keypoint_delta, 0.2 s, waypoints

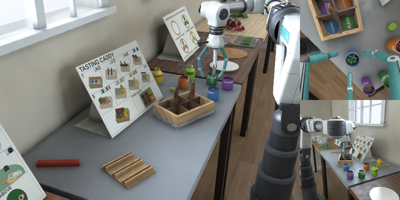R 282 570 1401, -1 100 -1, 8 1 100, 72, tips 0 -42 199, 37 21 199, -37 21 199. Base. Camera 693, 0 44 90, 100 0 0

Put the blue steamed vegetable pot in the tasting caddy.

R515520515490501499512500505t500500500i501501500m500500500 B500500500
